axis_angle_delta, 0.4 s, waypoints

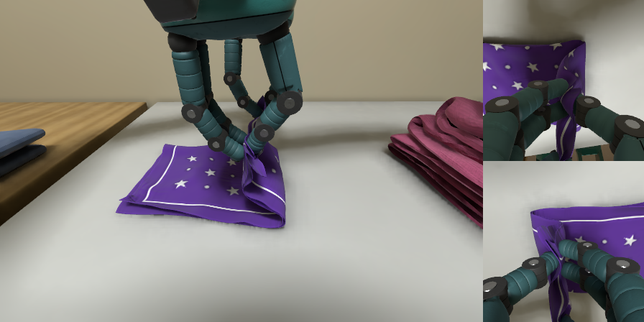R 369 0 95, 13 -11 -99, 18 98 -9, 0, tips 0 -12 146, 12 3 147, -12 4 146. L 479 -23 95, -18 -5 -98, -18 -98 8, 0, tips 0 9 146, 12 -4 147, -12 -1 146. Base. Head 0 31. Camera 191 0 179, 85 0 -52, 0 -100 0

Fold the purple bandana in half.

right position: 0.4 3.0 -1.7; rotation: -0.96 0.18 -0.21 4.7; thumb: 0.0 3.1 -1.9; index: 0.0 -2.5 -1.5; middle: 0.0 -2.2 -1.4
left position: 0.8 2.9 -1.8; rotation: -0.97 0.10 -0.23 4.6; gripper: 0.0; thumb: 0.0 -3.0 -1.9; index: 0.0 2.4 -1.4; middle: 0.0 2.2 -1.4
base: 0.0 0.0 0.0
